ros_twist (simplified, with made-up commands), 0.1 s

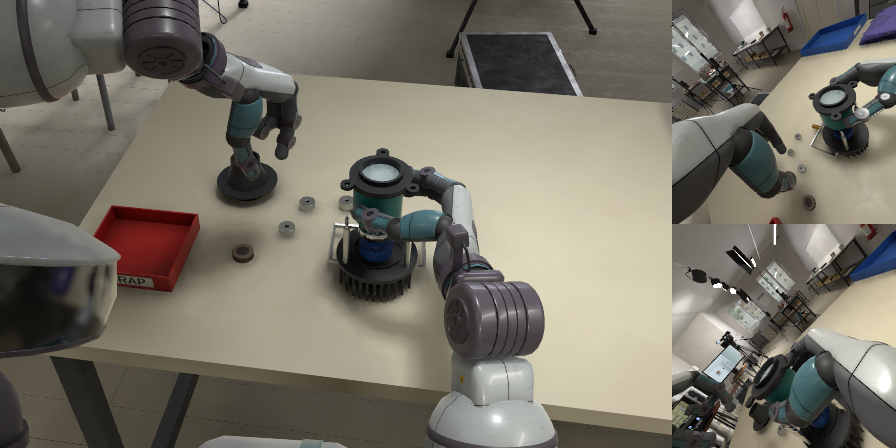R 692 -244 146, 54 82 -19, 83 -55 1, 58, tips 21 18 153, 30 96 155, 6 97 154. L 724 -87 182, 0 0 -100, -82 57 0, 20, tips 21 -30 153, 23 -86 155, 9 -54 93. Base. Camera -39 -234 746, 75 5 -66, 7 -100 0

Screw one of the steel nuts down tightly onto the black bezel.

right_twist: {linear: {x: 0.006, y: -0.001, z: -0.110}, angular: {x: 0.00, y: 0.00, z: 0.00}}
right_gripper: {position: 0.043}
right_thumb: {thumb_x: 0.000, thumb_y: 0.000, thumb_z: 0.000}
right_index: {index_x: 0.000, index_y: 0.000, index_z: 0.000}
right_middle: {middle_x: 0.000, middle_y: 0.000, middle_z: 0.000}
left_twist: {linear: {x: 0.000, y: 0.000, z: 0.000}, angular: {x: 0.00, y: 0.00, z: 0.00}}
left_gripper: {position: 0.020}
left_thumb: {thumb_x: 0.000, thumb_y: 0.000, thumb_z: 0.000}
left_index: {index_x: 0.000, index_y: 0.000, index_z: 0.000}
left_middle: {middle_x: 0.000, middle_y: 0.000, middle_z: 0.000}
cmd_vel: {linear: {x: 0.000, y: 0.000}, angular: {z: 0.00}}
